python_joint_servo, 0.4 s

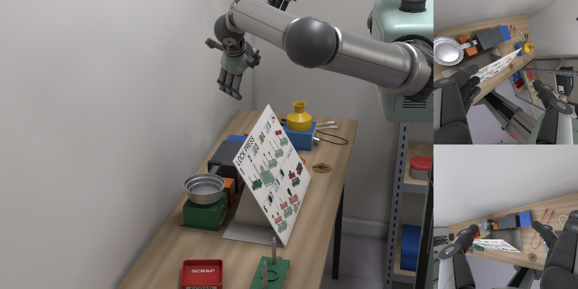R joints 34 132 -36 118 -23 35 -121, 465 -483 515, 63 31 -71, -17 -84 -51, 96, tips 0 -59 145, 23 103 129, 0 54 147, -23 103 129. L joints 121 42 -106 110 -43 37 -126, 491 12 468, -7 -64 -76, -54 -62 57, 97, tips 0 60 146, 23 -55 147, 0 -55 147, -23 -55 147. Torso joints 848. Base. Camera 336 1607 1056, 13 -89 -44, -99 -13 -4
right.servo_j([0.590, 2.297, -0.637, 2.051, -0.409, 0.608, -2.117])
right.gripper.move(0.096)
right.move_thumb(0.000, -0.059, 0.145)
right.move_index(0.023, 0.103, 0.129)
right.move_middle(0.000, 0.054, 0.147)
right.move_ring(-0.023, 0.103, 0.129)
left.servo_j([2.110, 0.728, -1.853, 1.917, -0.748, 0.649, -2.190])
left.gripper.move(0.097)
left.move_thumb(0.000, 0.060, 0.146)
left.move_index(0.023, -0.055, 0.147)
left.move_middle(0.000, -0.055, 0.147)
left.move_ring(-0.023, -0.055, 0.147)
torso.move(0.848)
base.move(0.000, 0.000, 0.000)

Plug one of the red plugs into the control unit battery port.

right.servo_j([0.572, 2.214, -0.619, 2.099, -0.538, 0.419, -1.561])
right.gripper.move(0.069)
right.move_thumb(0.000, -0.048, 0.145)
right.move_middle(0.000, 0.037, 0.137)
left.servo_j([2.069, 0.612, -1.847, 1.871, -0.874, 0.607, -1.823])
left.gripper.move(0.071)
left.move_thumb(0.000, 0.048, 0.145)
left.move_index(0.023, -0.040, 0.147)
left.move_middle(0.000, -0.040, 0.147)
left.move_ring(-0.023, -0.040, 0.147)
